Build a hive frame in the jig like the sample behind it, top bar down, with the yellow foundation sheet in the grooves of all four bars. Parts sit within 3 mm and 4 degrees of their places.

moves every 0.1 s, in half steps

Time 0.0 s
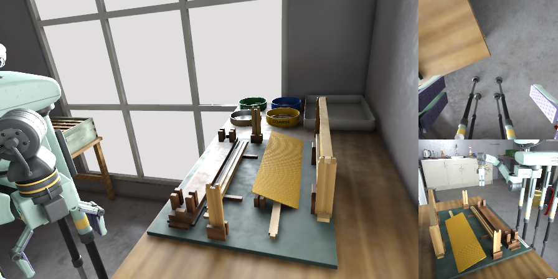C523 R421594353500600500433500426120e337559331

hold
R500494500
R500480500e500482500
R500464500e500464500
R500454500e500454500
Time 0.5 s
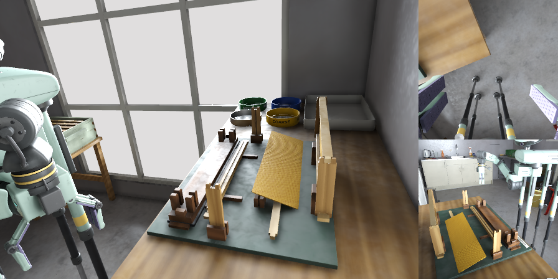C523 R421588353500600500433500426120e338555331

R500458500e500456500
R500466500e499462499
R500482500e499478499
hold
hold
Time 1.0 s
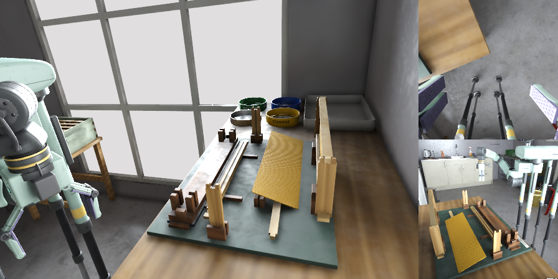C523 R421583353500600500433500426120e337547331

hold
hold
hold
B500502502
B499507506
B497513511
